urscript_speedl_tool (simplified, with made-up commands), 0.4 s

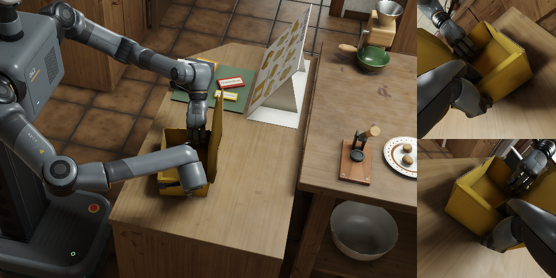R -4 1358 1082, 4 100 -2, 1 2 100, 11, tips 17 40 123, 25 68 123, 6 68 125, -14 67 121. L 4 1342 1313, 5 100 -2, 2 2 100, 3, tips 16 -39 121, 25 -59 123, 6 -60 123, -14 -61 120. Base. Camera 2179, 3 72 70, 100 -4 0

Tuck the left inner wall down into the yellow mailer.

right: speedl(in_tool([0.000, 0.000, 0.000, 0.00, 0.00, 0.00]), a=5)
right: rq_move(224)
right: set_thumb([-0.003, -0.023, 0.006])
right: set_index([0.000, 0.000, 0.000])
right: set_middle([0.000, 0.000, 0.000])
right: set_ring([0.000, 0.000, 0.000])
left: speedl(in_tool([0.000, 0.000, 0.000, 0.00, 0.00, 0.00]), a=5)
left: rq_move(255)
left: set_thumb([-0.002, 0.002, 0.002])
left: set_index([0.000, -0.002, 0.001])
left: set_middle([0.000, -0.001, 0.000])
left: set_ring([0.000, 0.005, -0.002])
set_base([0.000, 0.000, 0.000])
